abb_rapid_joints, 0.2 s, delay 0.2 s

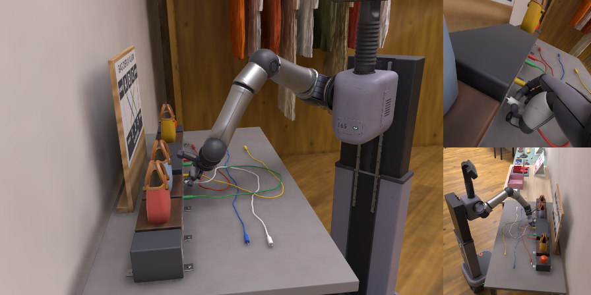R joints 121 5 -5 85 126 56 -4, 511 -350 31, 32 -32 -89, -70 -71 0, 1, tips 13 28 90, 15 46 92, 6 38 52, -8 36 47. Torso joints 765. Base. Camera 1209 509 562, -66 -66 -35, -70 72 -4
MoveAbsJ [120.5,5.1,-5.3,85.1,126.3,56.3,-4.1], vmax, fine, tool0;
g_MoveTo 1.4;
Set_thumb [12.7,28.2,90.1];
Set_index [15.5,46.4,92.0];
Set_middle [5.8,37.9,52.2];
Set_ring [-8.2,36.1,46.9];
Set_torso [765.4];
Set_base [0.0,0.0,0.0];

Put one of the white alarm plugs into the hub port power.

MoveAbsJ [119.5,5.9,-5.2,82.9,126.3,57.0,-5.2], vmax, fine, tool0;
g_MoveTo 0.0;
Set_thumb [17.8,45.8,80.3];
Set_index [19.4,30.8,80.6];
Set_middle [5.8,38.0,52.6];
Set_ring [-8.2,36.1,46.8];
